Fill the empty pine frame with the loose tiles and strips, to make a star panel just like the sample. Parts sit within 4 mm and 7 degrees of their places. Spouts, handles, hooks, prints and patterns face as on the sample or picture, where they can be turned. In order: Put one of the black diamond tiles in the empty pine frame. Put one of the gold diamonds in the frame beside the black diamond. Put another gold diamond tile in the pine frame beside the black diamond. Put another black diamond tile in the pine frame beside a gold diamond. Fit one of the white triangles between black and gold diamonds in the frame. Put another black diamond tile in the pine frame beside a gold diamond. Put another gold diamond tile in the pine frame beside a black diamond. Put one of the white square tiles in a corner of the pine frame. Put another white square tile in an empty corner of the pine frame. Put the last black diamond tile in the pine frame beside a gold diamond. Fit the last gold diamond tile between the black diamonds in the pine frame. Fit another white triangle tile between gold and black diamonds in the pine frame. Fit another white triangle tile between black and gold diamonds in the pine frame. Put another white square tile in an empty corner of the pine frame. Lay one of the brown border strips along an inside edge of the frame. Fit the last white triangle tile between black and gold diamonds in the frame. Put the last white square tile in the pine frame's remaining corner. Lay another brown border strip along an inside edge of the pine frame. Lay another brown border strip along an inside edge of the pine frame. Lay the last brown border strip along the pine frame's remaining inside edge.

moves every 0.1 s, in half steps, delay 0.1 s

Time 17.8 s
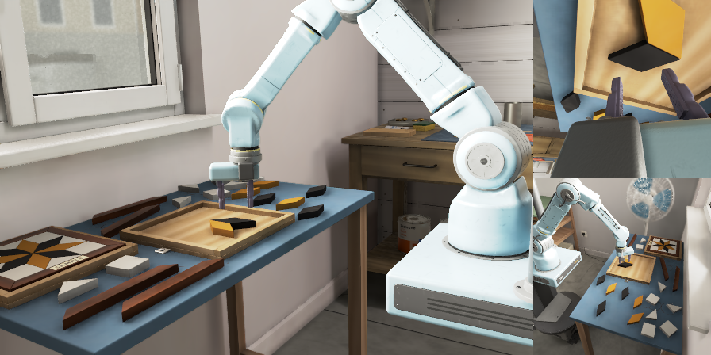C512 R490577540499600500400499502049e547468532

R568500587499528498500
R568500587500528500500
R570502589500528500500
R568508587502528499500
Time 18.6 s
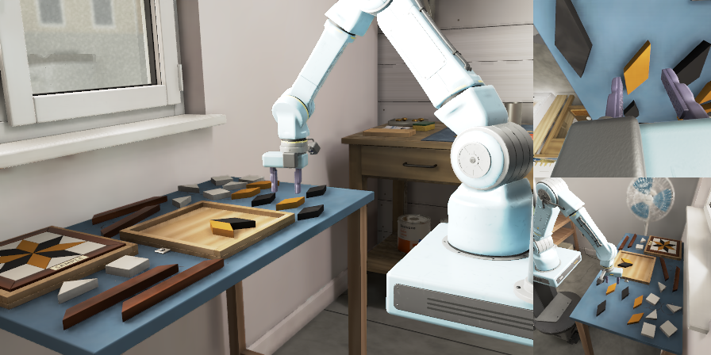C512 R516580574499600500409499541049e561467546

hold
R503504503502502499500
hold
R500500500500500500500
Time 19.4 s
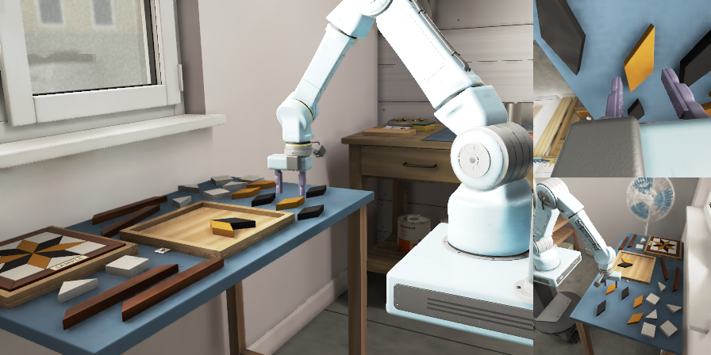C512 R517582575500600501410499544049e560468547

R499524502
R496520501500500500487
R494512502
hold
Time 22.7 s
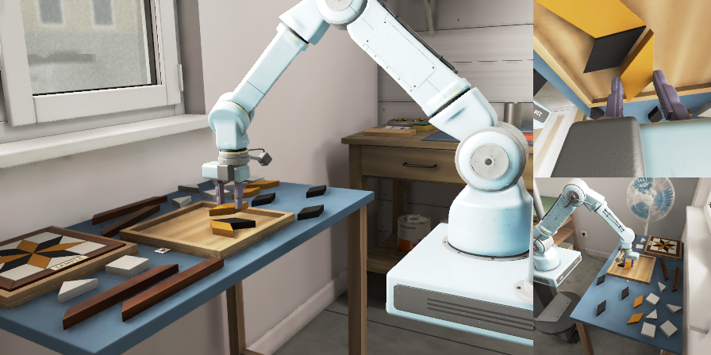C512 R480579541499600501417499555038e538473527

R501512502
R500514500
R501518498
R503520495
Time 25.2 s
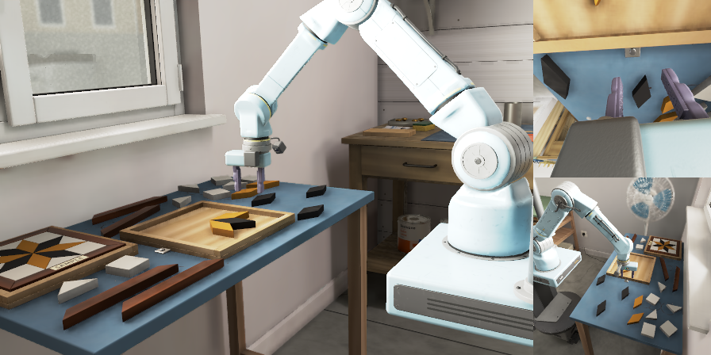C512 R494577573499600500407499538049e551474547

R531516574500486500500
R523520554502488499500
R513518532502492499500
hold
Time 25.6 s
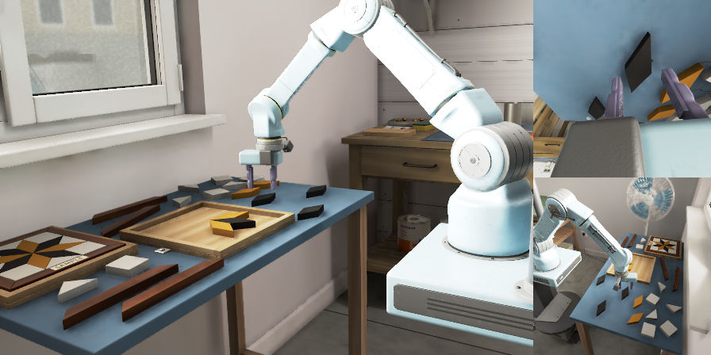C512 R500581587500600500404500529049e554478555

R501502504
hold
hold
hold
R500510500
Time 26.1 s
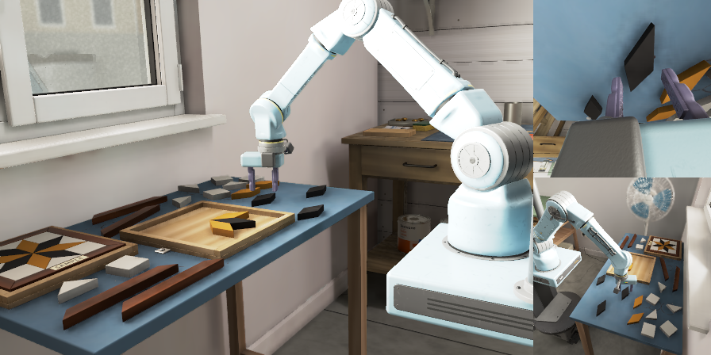C512 R501581588500600500404500528049e554479555

R498522501500498500500
R498526501
R496522501500500500487
R496512501500500500500
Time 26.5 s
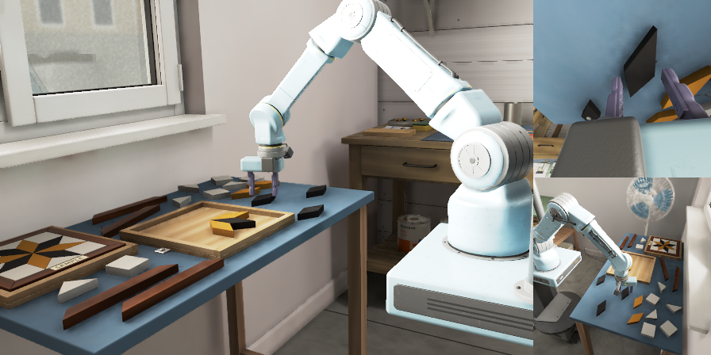C512 R500586589500600500404500527049e552481556

R494504502
hold
R500500500500500500495
hold
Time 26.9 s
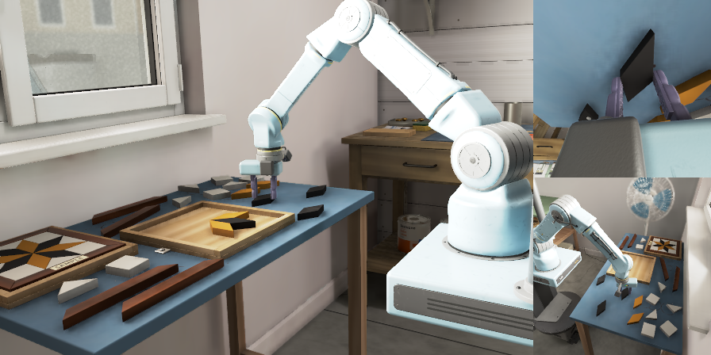C512 R499587589500600500404500527038e551482557

hold
hold
hold
R500488500
R498476499500498500500
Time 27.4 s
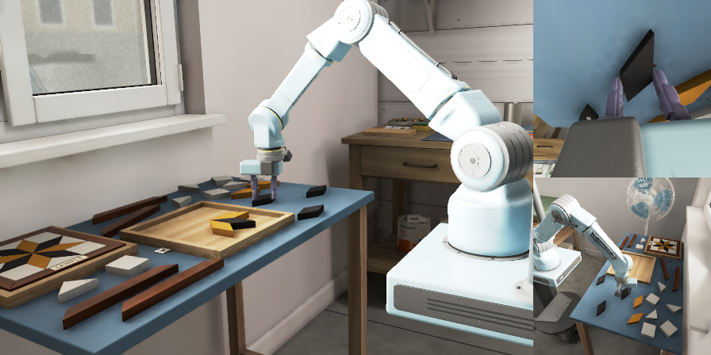C512 R500586589500600500404500527038e552481556

R488466487500492500500
R477460469500486500500
R462462446500482500500
R452470430500478500500
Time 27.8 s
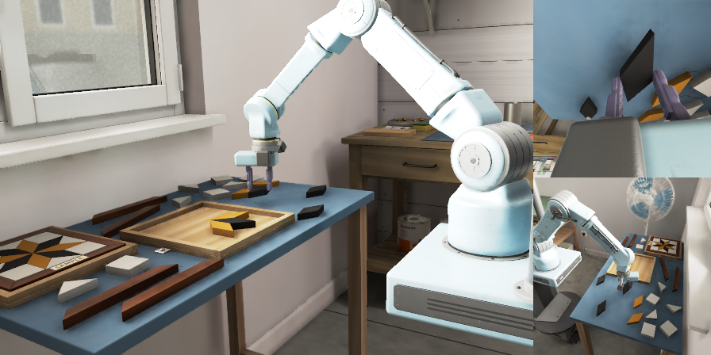C512 R495578582500600501402500518038e552477552

R444484418500476500500
R442496417500476500500
R440500417498476501500
R442504418498476501500e459508466
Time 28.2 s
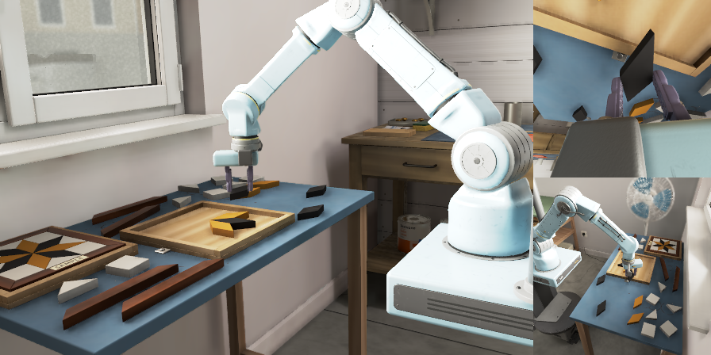C512 R482576564500600500400500499038e545477544

R448508425500476500500
R454510438500478500500
R468510461500482500500
R483510476501488502500
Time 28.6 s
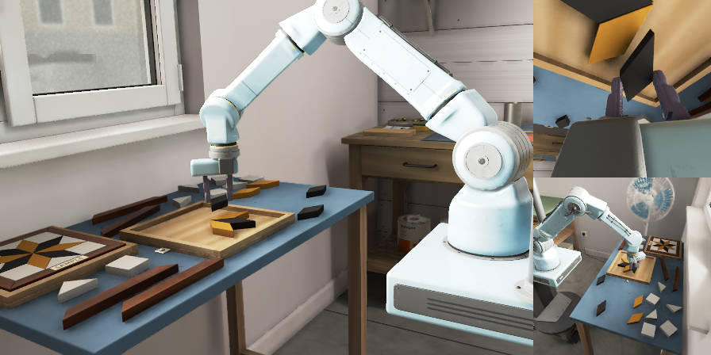C512 R472578551500600500402500482038e537480539

R492506488
hold
hold
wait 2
R501510502499498498500
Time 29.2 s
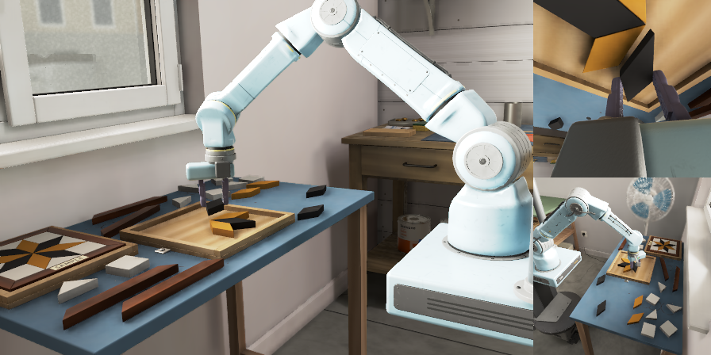C512 R471579550499600500402499481038e537480538

R501520502
R501524502
R504520499
R504516499
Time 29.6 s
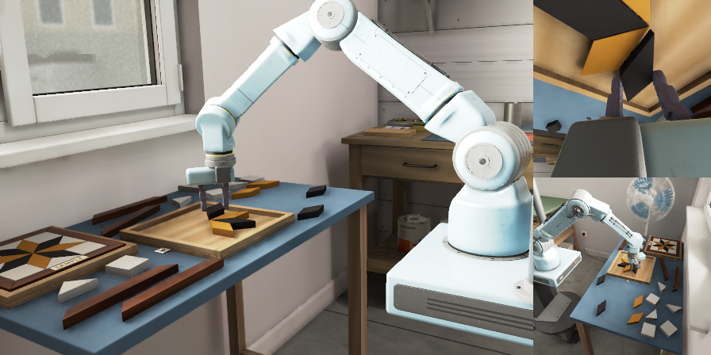C512 R472582550500600500402500480038e535482539

R502510499500500500510
R500504500500500500505
hold
R500500500
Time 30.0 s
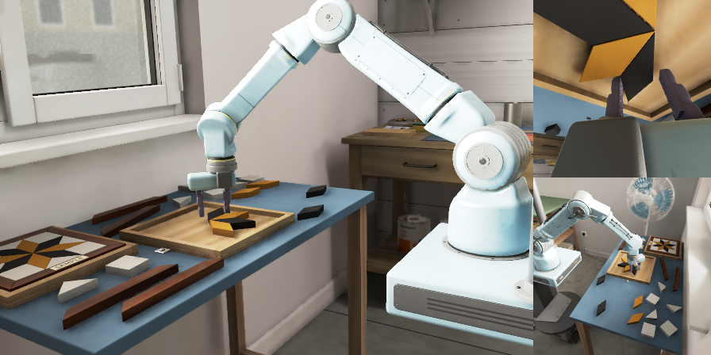C512 R472584550500600500402500480043e535483540

hold
hold
R500486500
R499474502
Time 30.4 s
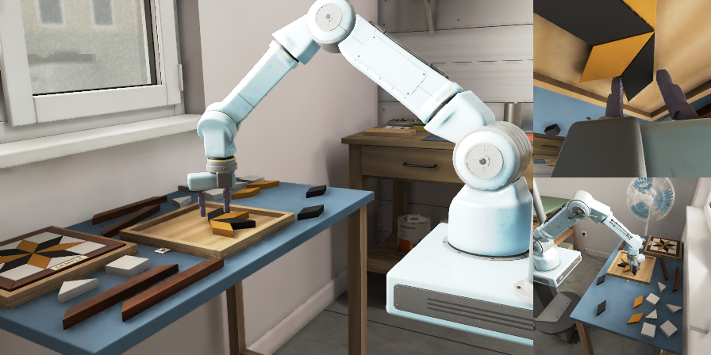C512 R472583550500600500402500480043e535482539

R490470515504506501500
R480474533511514501506
R465478555513518503500
R452484575515522502500
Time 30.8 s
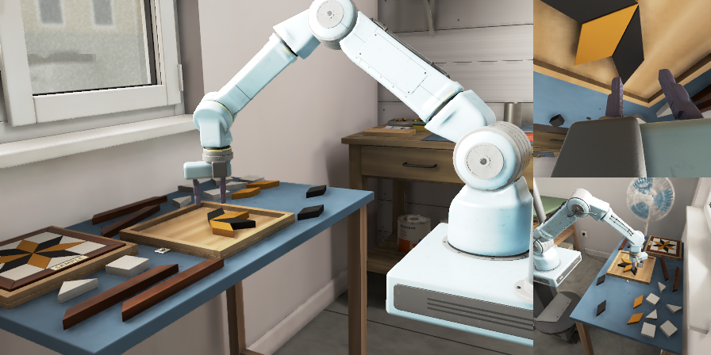C512 R468577557499600506401500489049e534482538

R445494588516524500500
R443498588516522500500
R444502590516522500500
R447506587516520500500
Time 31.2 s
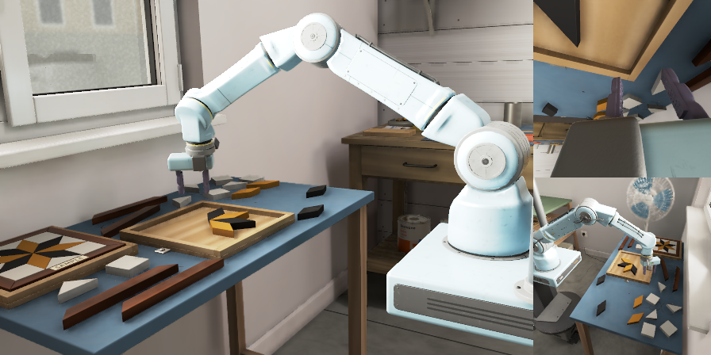C512 R455576576501598518400500506049e525495540

R452512573515520500500
R459516563514520498500
R468518548514518498500
R477518531510512499500
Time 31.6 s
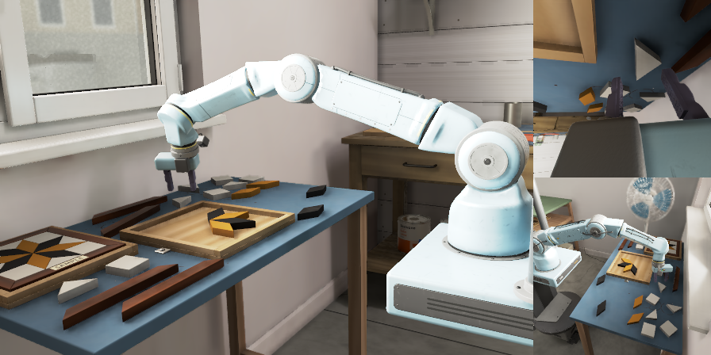C512 R446579590506596528402500521049e515515541

R490512517506506498500
R496506507
hold
hold
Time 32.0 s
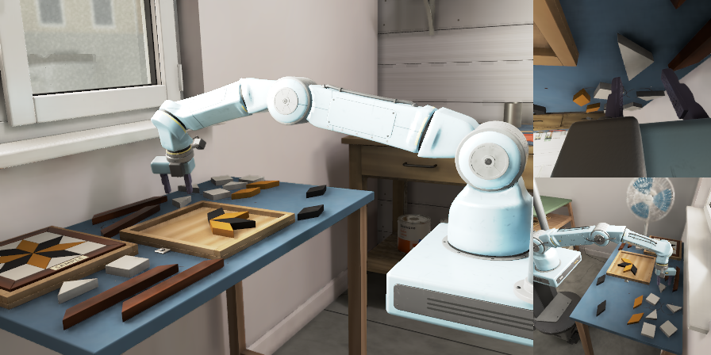C512 R445581592507595530403500524049e513521541

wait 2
R498510499
R498520499
R496524499502500499500
R496518501502502499487
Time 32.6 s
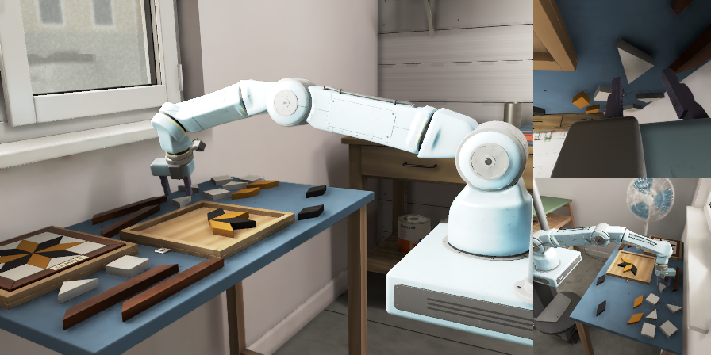C512 R445583592507595530403500524049e513523541

R496510501
R497502503
R498500501
R498502501500500500496
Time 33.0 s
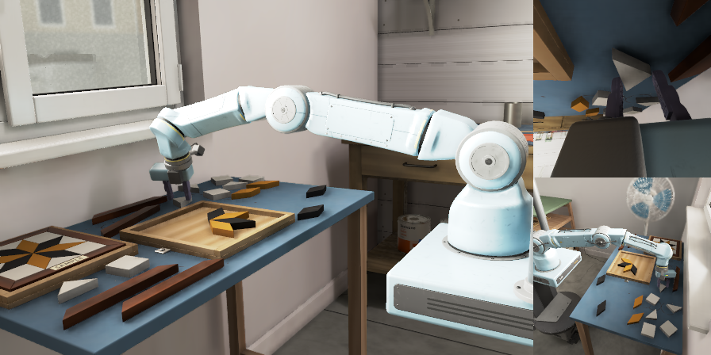C512 R444585592508595531403500524038e512526541

hold
R500500500
R500498500
R500492500
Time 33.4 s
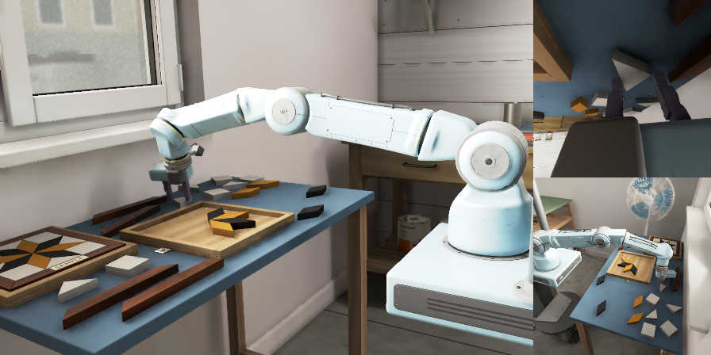C512 R443585592508595531403500525038e512526541

R500482500
R500470500
R501462498
R510464485500502500500
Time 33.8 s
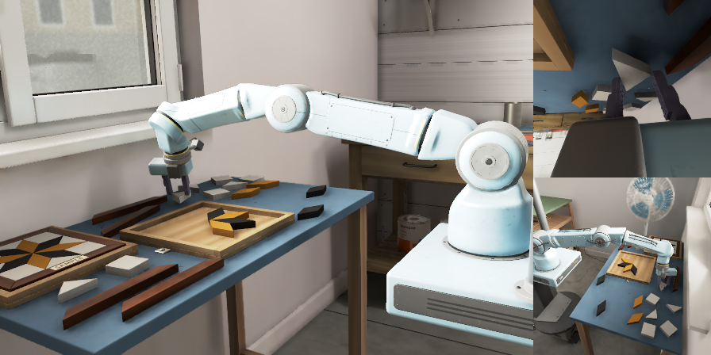C512 R444579592508595531403500525038e512523540

R518472468500506500500
R528482453500508500500
R533490441500508500500
R541492431498510501500
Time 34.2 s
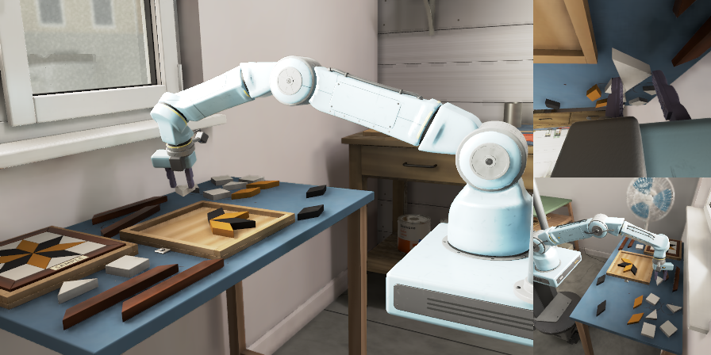C512 R449575583509595531404500529038e517506535

R547498421498510501500
R551500415500512500500
R554500410499512498500
R554500410499512498500
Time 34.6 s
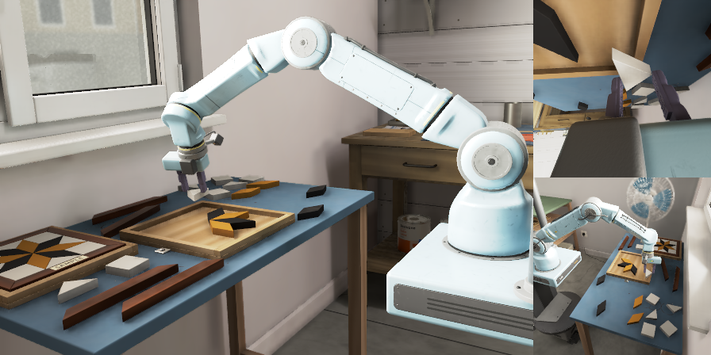C512 R460575565511595529407499537038e523489526

R554500410500512500500
R553500413500510500500
R553500413499510498500
R551500413499512498500
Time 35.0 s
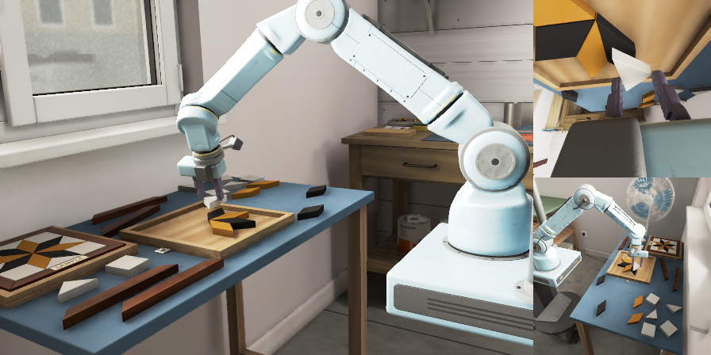C512 R472575545513595528411499545038e528478516

R552502411500512500500
R550504418498512501500
R542508428498510499500
R532510443499510498500
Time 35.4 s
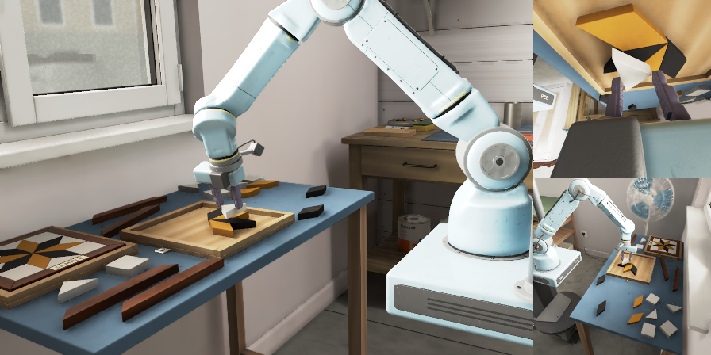C512 R483576527516595527415499552038e533471507

R521510463500508500500
R512508482500504500500
hold
R501502498
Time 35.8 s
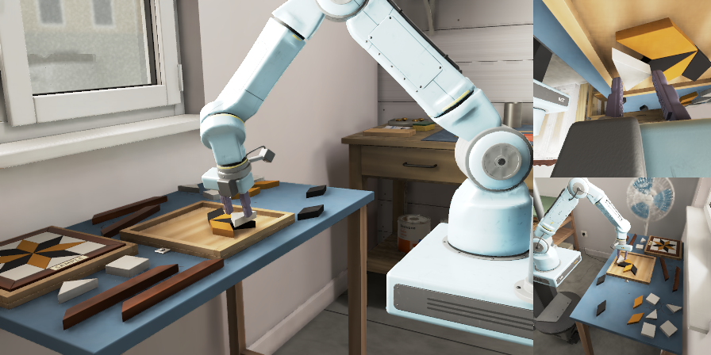C512 R486577522517595526417499556038e533470504

hold
hold
hold
R498510501
R499518502
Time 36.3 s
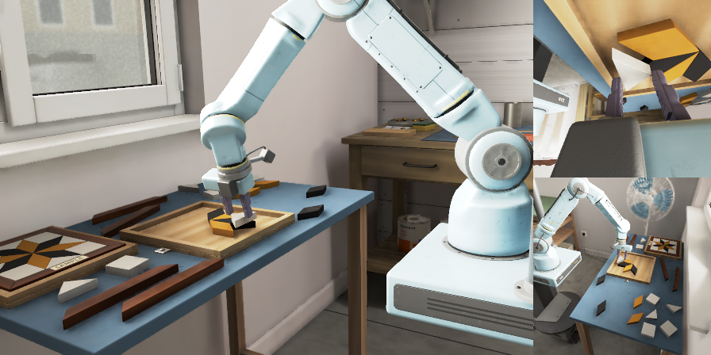C512 R486578522517595526417499556038e533471504

R497520503
R497514503
R496510501
R498508501500500500510
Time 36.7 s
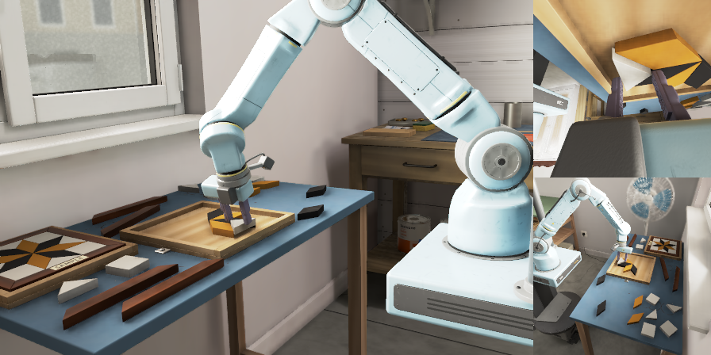C512 R485582522517595526417499556038e531473505

R500504500500500500505
hold
hold
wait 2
R500492500
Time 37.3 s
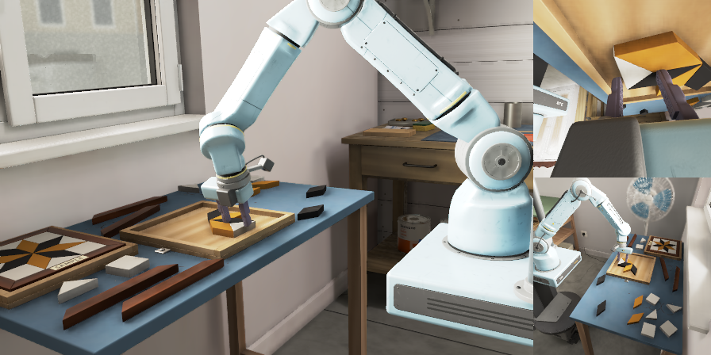C512 R485582522517595526417499556043e530473505

R502482501
R513476511497508503500
R531476521491518507506
R554480537488524510500
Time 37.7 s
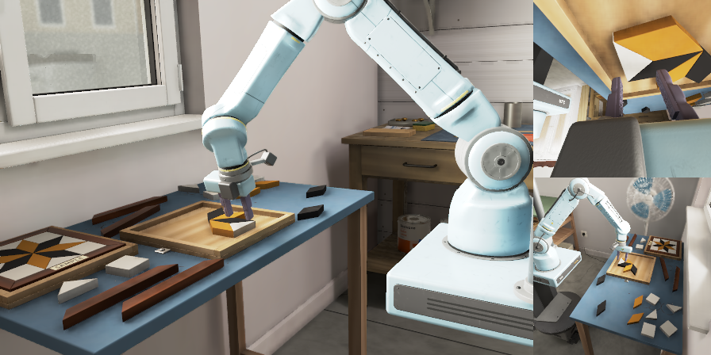C512 R488578525516596522421499561043e535469507

R570486549488526510500
R578494555488528510500
R580498557489528511500
R585502560491528513500
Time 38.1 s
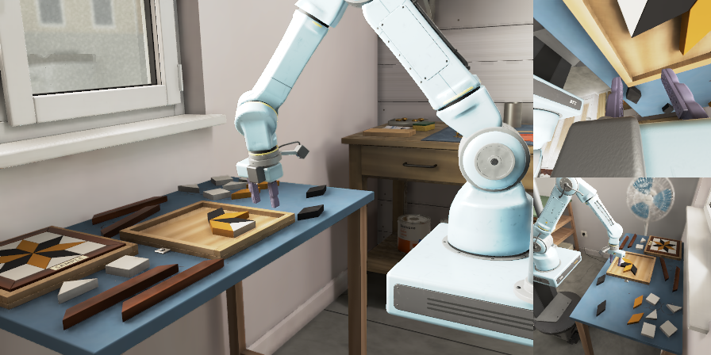C512 R505576536511599511435499576049e547462516

R583506560491528513500
R573514553491528513500
R560518544491526513500
R541520528494520510500
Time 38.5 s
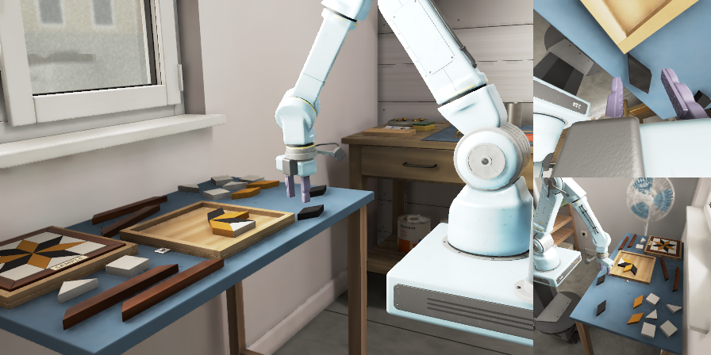C512 R521579548503600502452499588049e558459526

R523520516495514505500
R508512506499506502500
R503504503
R500500500500500500500
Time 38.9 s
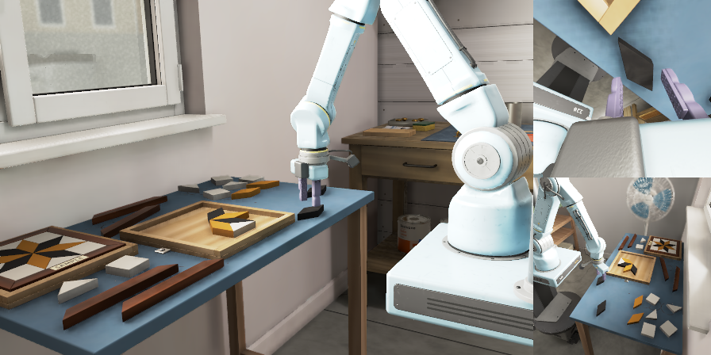C512 R524581550500600501458499591049e559460529

hold
hold
hold
R500512500
R498522501
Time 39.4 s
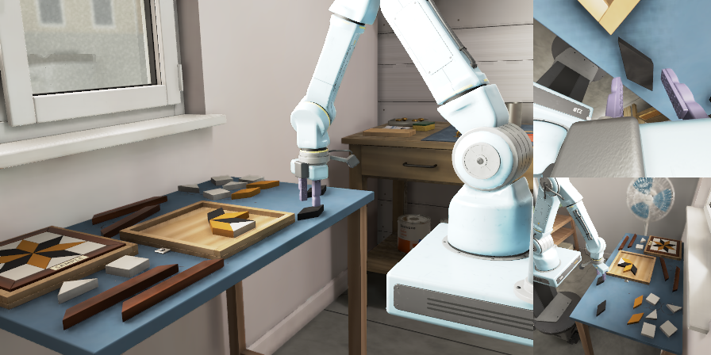C512 R524582550500600500458500591049e558460530

R499526502
R499520504500500500487
R497512505
R497504505
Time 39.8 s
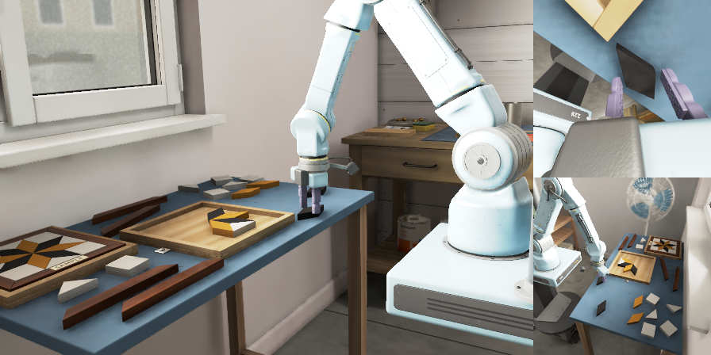C512 R524587550500600500458500591040e555463532

R499502502500500500495
hold
hold
R500492500
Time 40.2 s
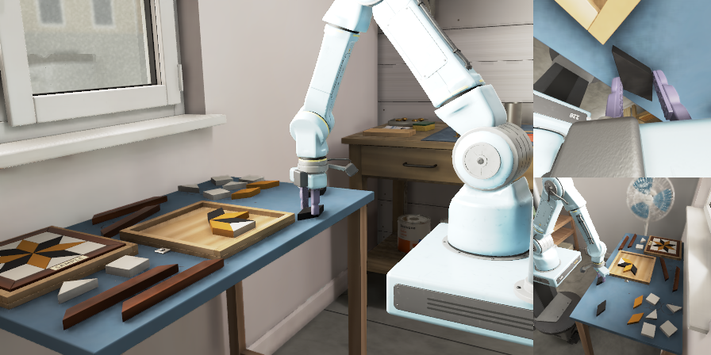C512 R523587551500600500458500591038e555463532

R500482500
R500470500
R498462499500498500500
R485464492500494500500
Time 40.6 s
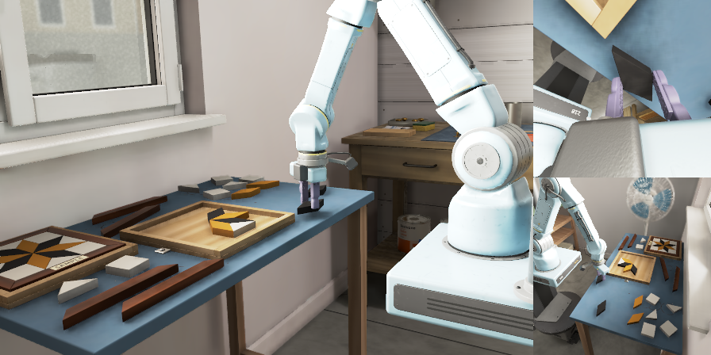C512 R523581551500600500457500591038e559460530

R470474481500488500500
R446480469500484500500
R429484460500482500500
R421492455500480500500
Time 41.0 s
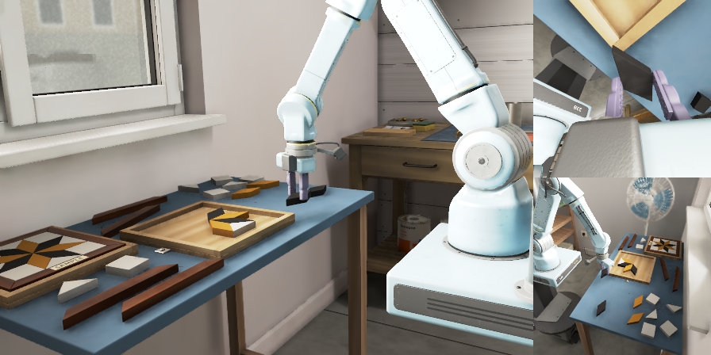C512 R513576545500600500448500585038e557459526

R416498453500480500500
R416500453500480500500
R414500451500480500500
R417500455498480501500
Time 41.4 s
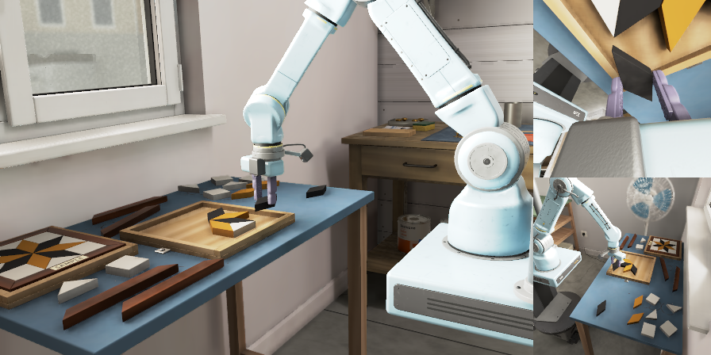C512 R494576535500600501435500576038e547464522

R414500453499480502500
R416502453501480502500
R419502454500480500500
R427506460500480500500
